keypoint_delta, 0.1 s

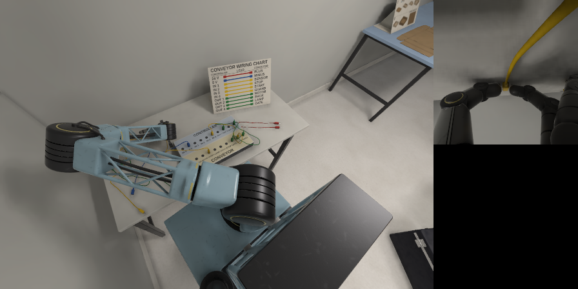R -353 961 713, -38 73 57, -88 -10 -46, 14, tips 0 -20 158, 30 124 158, 0 17 160, -30 125 157. Base. Head -37 58. Camera 970, 0 85 53, 100 0 0

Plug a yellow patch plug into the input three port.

R498507498497499498510502505t500503500i500501499m500495500r500499500 B500500500
